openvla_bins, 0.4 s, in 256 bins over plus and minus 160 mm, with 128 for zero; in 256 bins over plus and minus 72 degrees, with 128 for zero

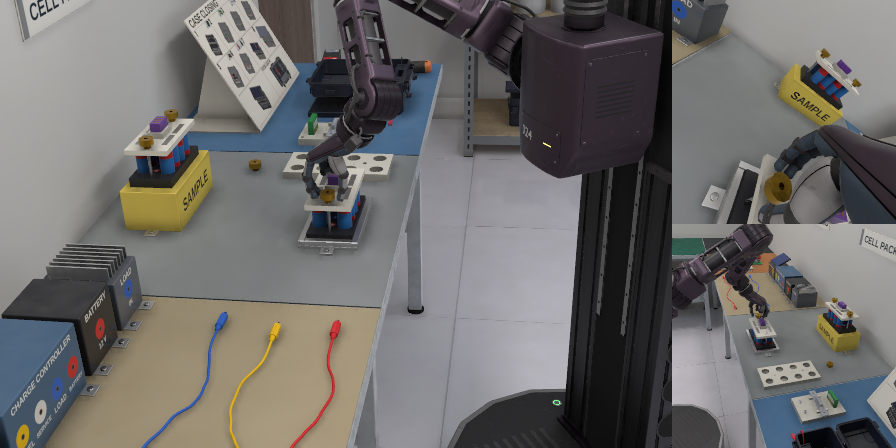R -15 -54 1581, 6 89 46, -89 -16 43, 35, tips 13 15 105, 20 63 106, 5 63 105, -9 36 49, -18 34 45. Base. Camera 1562, -5 -89 -46

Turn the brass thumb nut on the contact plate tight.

129 128 128 124 59 92 106 128 129 128 128 127 128 128 127 128 128 127 131 128 128 130 128 128 128
